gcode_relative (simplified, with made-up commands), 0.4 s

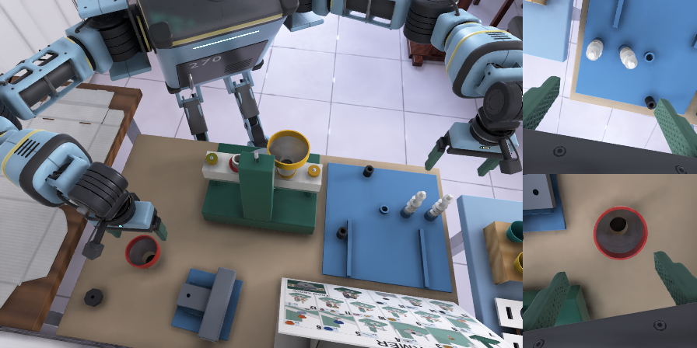R 514 -334 170, 0 1 -100, -44 -90 -1, 93. L 656 364 230, 2 -1 -100, -50 -86 0, 104. Base. Camera 859 -180 871, -47 18 -86, 38 93 -1

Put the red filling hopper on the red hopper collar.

T1 G91 G1 X6.6 Y-19.8 Z-39.6 A-0.3 B0.0 C-4.0 S92.9
